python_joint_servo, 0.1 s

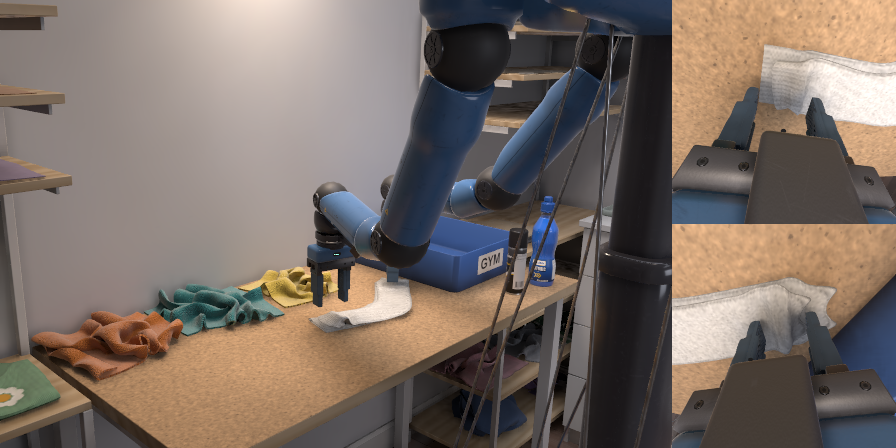R joints 5 31 55 0 -86 -48, 613 -266 34, 0 0 -100, 68 -74 0, 46. L joints -22 23 74 0 -97 9, 538 27 65, 0 0 -100, -23 -97 0, 54. Torso joints 701. Base. Camera -494 1025 615, 69 -68 -26, -70 -72 1
right.servo_j([0.095, 0.548, 0.957, 0.002, -1.504, -0.838])
right.gripper.move(0.046)
left.servo_j([-0.390, 0.400, 1.295, 0.001, -1.692, 0.158])
left.gripper.move(0.054)
torso.move(0.701)
base.move(0.000, 0.000, 0.000)

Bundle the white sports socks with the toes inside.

right.servo_j([0.099, 0.555, 0.949, 0.010, -1.511, -0.843])
right.gripper.move(0.050)
left.servo_j([-0.361, 0.378, 1.367, 0.001, -1.741, 0.146])
